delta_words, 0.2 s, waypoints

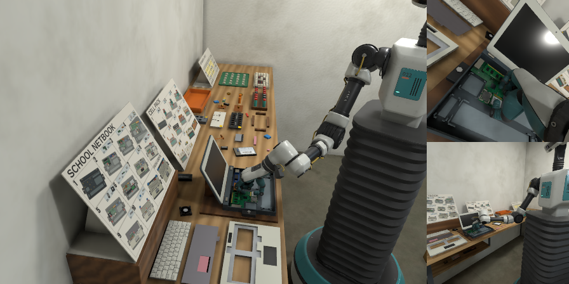R 165 794 978, -1 100 -1, -99 -1 13, 16, tips 16 25 104, 17 69 107, 7 43 74, -10 41 66, -21 39 60. Base. Camera 810, 2 50 87, 100 -3 0

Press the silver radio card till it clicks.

R right 1 down 15 away 2 tipaway 0 open 1t502500503i500500500m500500499r500500500l500500500 B500500500
